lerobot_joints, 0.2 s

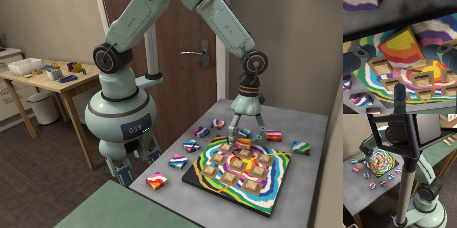R joints -28 39 97 -22 44 72, 454 200 62, 3 -21 -98, 89 -44 12, 68, tips 0 -42 147, 36 21 147, -36 21 147. Torso joints 279. Base. Camera 856 -335 525, -74 48 -48, 59 80 -11
{"j1.pos": -28.2, "j2.pos": 39.0, "j3.pos": 96.8, "j4.pos": -21.7, "j5.pos": 43.9, "j6.pos": 71.8, "grip.pos": 48, "thumb_x.pos": 0.0, "thumb_y.pos": -42.0, "thumb_z.pos": 146.8, "index_x.pos": 36.3, "index_y.pos": 20.8, "index_z.pos": 146.6, "middle_x.pos": -36.2, "middle_y.pos": 20.8, "middle_z.pos": 146.8, "t1.pos": 278.8, "forward.pos": 0.0, "left.pos": 0.0, "turn_left.pos": 0.0}

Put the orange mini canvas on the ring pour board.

{"j1.pos": -28.5, "j2.pos": 38.6, "j3.pos": 98.5, "j4.pos": -22.1, "j5.pos": 40.8, "j6.pos": 70.9, "grip.pos": 48, "thumb_x.pos": 0.0, "thumb_y.pos": -42.1, "thumb_z.pos": 146.8, "index_x.pos": 36.4, "index_y.pos": 20.7, "index_z.pos": 146.5, "middle_x.pos": -35.5, "middle_y.pos": 20.8, "middle_z.pos": 146.7, "t1.pos": 278.8, "forward.pos": 0.0, "left.pos": -0.2, "turn_left.pos": 0.0}
